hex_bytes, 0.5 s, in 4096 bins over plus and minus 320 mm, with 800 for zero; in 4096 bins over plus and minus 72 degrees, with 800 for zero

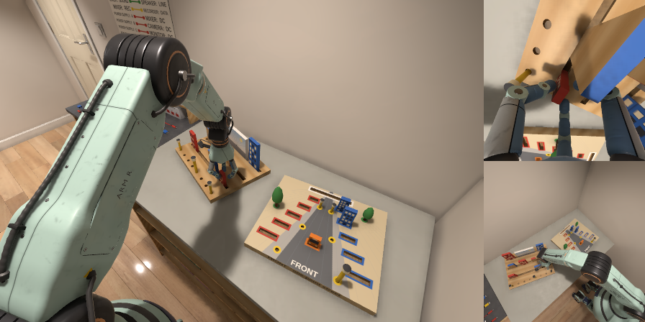R -87 612 604, 0 100 -1, 84 1 54, 33, tips 0 -24 147, 21 13 147, -21 12 147. Base. Camera 683, -2 67 74, 100 3 0

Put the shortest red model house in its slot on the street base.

800800800800800800D888008008007D57E78038247EA803800800800
